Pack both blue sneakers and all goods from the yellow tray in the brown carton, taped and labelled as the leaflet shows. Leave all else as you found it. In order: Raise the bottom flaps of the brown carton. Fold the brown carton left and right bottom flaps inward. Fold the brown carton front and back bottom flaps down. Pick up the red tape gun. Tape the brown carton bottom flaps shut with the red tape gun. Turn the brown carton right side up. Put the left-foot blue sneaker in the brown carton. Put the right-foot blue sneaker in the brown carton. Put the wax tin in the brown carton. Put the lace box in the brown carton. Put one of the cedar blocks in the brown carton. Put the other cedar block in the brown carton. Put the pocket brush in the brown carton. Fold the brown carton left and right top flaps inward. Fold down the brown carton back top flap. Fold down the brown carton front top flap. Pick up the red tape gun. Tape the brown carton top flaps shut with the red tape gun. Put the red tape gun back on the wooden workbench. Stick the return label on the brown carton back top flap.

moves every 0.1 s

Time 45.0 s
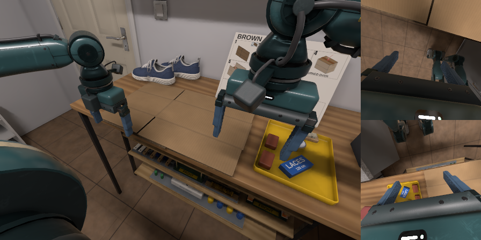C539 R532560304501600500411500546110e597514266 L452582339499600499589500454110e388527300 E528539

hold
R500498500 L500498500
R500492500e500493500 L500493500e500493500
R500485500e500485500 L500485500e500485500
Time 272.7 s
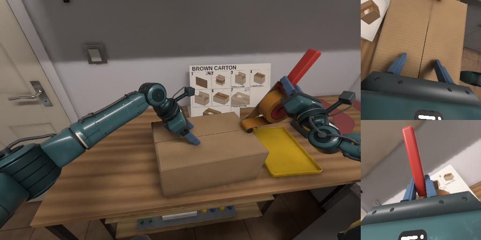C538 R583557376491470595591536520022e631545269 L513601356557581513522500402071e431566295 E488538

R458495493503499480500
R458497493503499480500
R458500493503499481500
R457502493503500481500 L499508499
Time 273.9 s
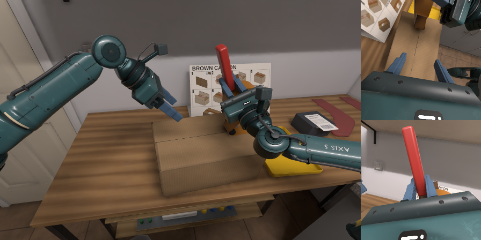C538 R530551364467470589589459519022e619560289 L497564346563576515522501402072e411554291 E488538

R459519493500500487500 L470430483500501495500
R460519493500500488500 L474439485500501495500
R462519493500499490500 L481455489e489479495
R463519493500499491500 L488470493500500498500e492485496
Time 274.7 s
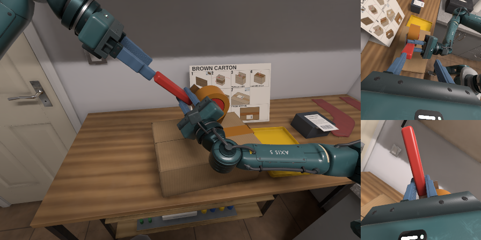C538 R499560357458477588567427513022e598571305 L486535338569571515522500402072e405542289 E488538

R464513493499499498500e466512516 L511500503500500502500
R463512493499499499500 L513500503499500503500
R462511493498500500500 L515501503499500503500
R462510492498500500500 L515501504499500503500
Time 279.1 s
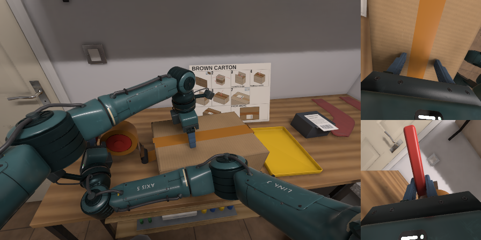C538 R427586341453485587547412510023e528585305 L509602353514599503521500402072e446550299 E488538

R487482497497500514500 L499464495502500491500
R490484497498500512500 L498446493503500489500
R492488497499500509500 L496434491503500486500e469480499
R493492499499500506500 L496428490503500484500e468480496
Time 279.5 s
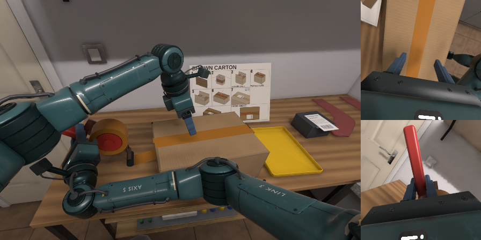C538 R423579340456480587563423514022e522584302 L508581350530595507521501402072e435544299 E488538

R495495499499500503500 L495425489503500483500e471480495
R497495499 L493426489503500483500e474481494
R497491499501500496500 L492432489503500484500
R496485499502500492500 L491441489503500485500
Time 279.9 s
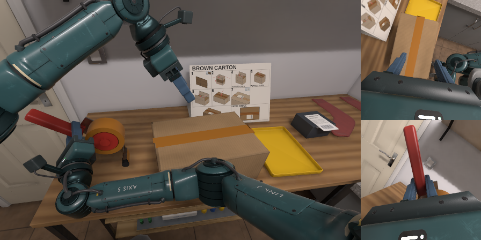C538 R421577340456480588564425515022e520583302 L505550345552585512522500402072e424536296 E488538

R496476499503500488500 L490456490502500488500
R497472499504500486500 L488471491502501491500
R502474500503500487500 L482486492501501494500
R509480502502500490500 L475496492501500496500
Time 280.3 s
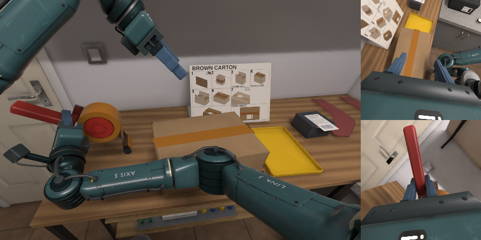C538 R420567339453484587550414511022e521578306 L499536341563576514522500402072e416536294 E488538

R517487504502500494500 L465501490
R524493505 L456501488500500498500
R531495506 L448500486500500498500e461512478
R537496508500500500500 L442500485500500498500e459510473
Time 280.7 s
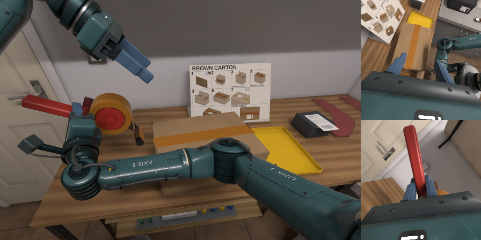C538 R430563342453485587546412510022e530577311 L481537336566574515522500402072e402542286 E488538

R543496509 L438500484500501498500e460511469
R547497510500500501500 L436500484500501498500e464510468
R550495511 L437500485
R552496511500500501500 L439500485500500499500
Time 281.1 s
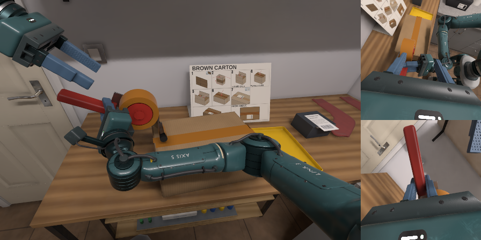C538 R450562346452485587547413511022e550577315 L454536330568572515522500402072e386546273 E488538

R554495511500500502500 L445500486
R554495511 L450500488
R553493512501501502500 L459500490500501500500
R553492512500501503500 L468501492
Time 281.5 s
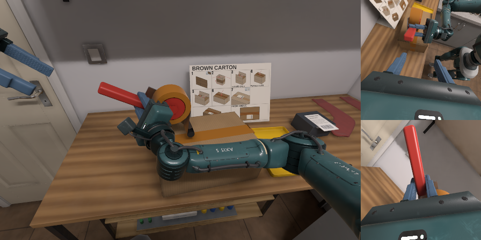C538 R472560351453484587550414511022e573575315 L433536324569571515522500402072e378547262 E488538

R556486512499500507500 L478501495500500500500
R559480512498500511500e557483481 L485503496500500500508
R555480511498500511500e551482479 L486517490
R549482510499501509500e544483478 L483532482500500500511e485513466
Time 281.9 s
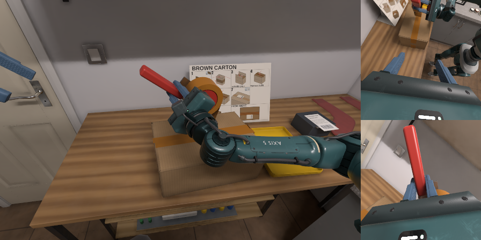C538 R496553356455481587562423515022e596569307 L425539321569571515521500402080e375549256 E488538

R545485509499501507500 L480540478
R545485509499500507500 L481538479
R547486510499500508500 L489523487
R547486510499501508500 L497508496500500501500
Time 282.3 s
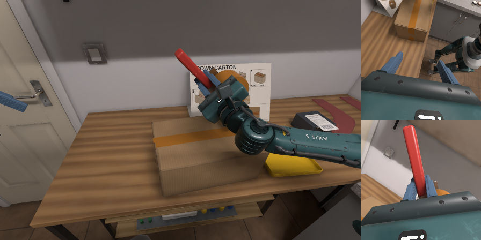C538 R516547361458478588571431516022e613561296 L418554313570570515521500402088e370554241 E488538

R546486510499501507500
R546485510499501507500 L500500500
R546485509499501507500
R546486509499500508500
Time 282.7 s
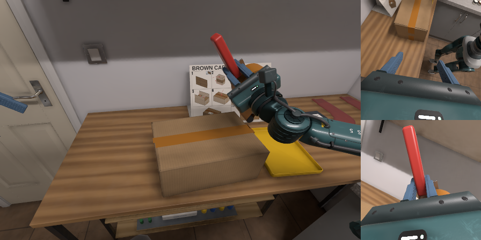C538 R536541365461475589579441518022e624553282 L418554313569571515521500402088e370554241 E488538

R546486510499500508500
R543487509499501507500
R527490505
hold
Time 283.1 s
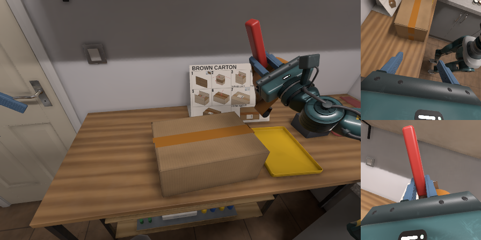C538 R552537369464473589584449519022e630545271 L418554313569571515521500402088e370554241 E488538

R500499500500500500500
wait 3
R500499500
hold
R501499500
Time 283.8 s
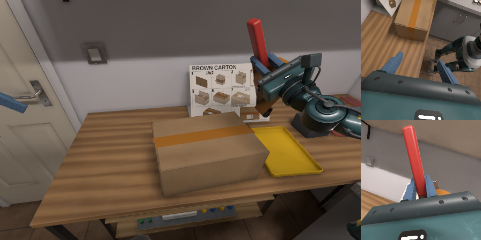C538 R553537369464473589585450519022e630545271 L418554313569571515521500402088e370554241 E488538

hold
hold
hold
B500499500
B501497500
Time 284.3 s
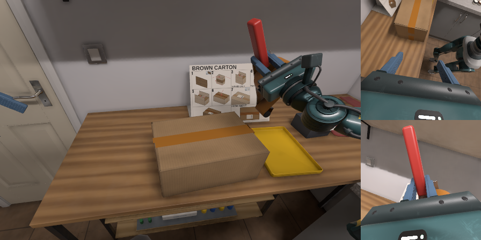C538 R553537369464473589584450519022e630545271 L418554313569571515521500402088e370554241 E488538

B503493499
R500499500 B504490499
B505486498
B507483498
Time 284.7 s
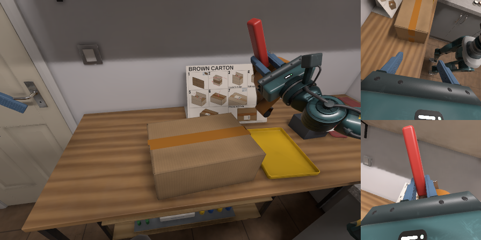C538 R553536369464473589584450519022e629545270 L418554313569571515521500402088e369554241 E488538

B508480498
B509477498
B510474497
B511472496
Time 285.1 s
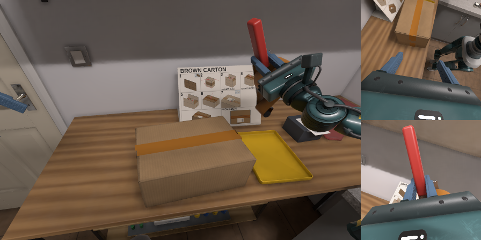C538 R553536369464473589584450519022e628545270 L418554313569571515521500402088e369554240 E488538

B512470496
B513467496
B514465496
B514464496
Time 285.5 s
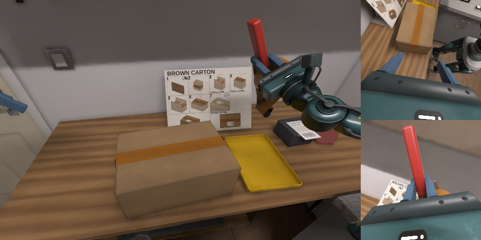C538 R553536369464473589584450519022e628545270 L418554313569571515521500402088e368554240 E488538

B514463496
B515462496
B515461495
B515460495
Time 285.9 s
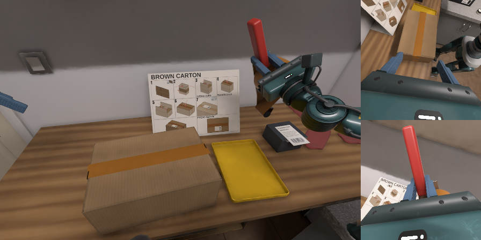C538 R553537369464473589584450519022e628545270 L418554313569571515521500402088e368554240 E488538

B516460495
B516460496
B515461496
B515462496
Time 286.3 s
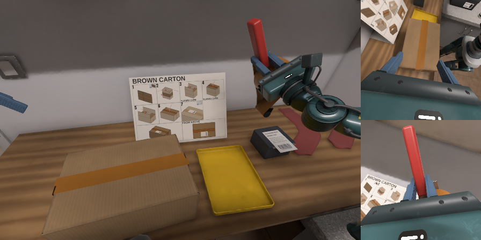C538 R553537369464473589584450519022e628545270 L418554313569571515521500402088e368554240 E488538

B514463495
B514465496
B513466496
B512468496
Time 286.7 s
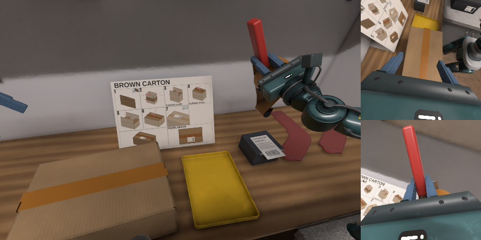C538 R553537369464473589584450519022e628545270 L418554313569571515521500402088e368554240 E488538

B511470496
B511473497
B510476498
B509479498
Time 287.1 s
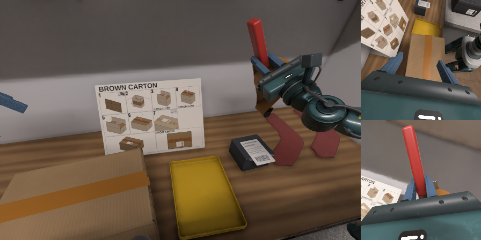C538 R553537369464473589584450519022e629545270 L418554313569571515521500402088e369554240 E488538

B507482498
B506485498
B504488498
B503491499
